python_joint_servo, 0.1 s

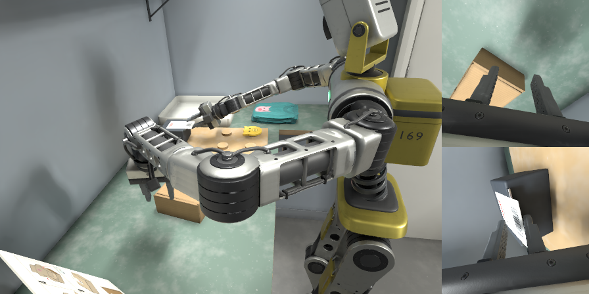R joints 60 53 -80 80 9 -19 -17, 660 -309 99, 90 14 -41, -40 -6 -91, 25. L joints 96 51 -99 89 100 -76 -34, 508 246 162, 8 -19 -98, 94 35 0, 50. Torso joints 472. Base. Camera 142 763 643, 29 -82 -50, -95 -30 -6
right.servo_j([1.055, 0.926, -1.405, 1.397, 0.160, -0.336, -0.303])
right.gripper.move(0.025)
left.servo_j([1.680, 0.898, -1.729, 1.551, 1.751, -1.323, -0.586])
left.gripper.move(0.050)
torso.move(0.472)
base.move(0.000, 0.000, 0.000)

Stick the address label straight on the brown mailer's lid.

right.servo_j([1.056, 0.927, -1.405, 1.400, 0.160, -0.340, -0.303])
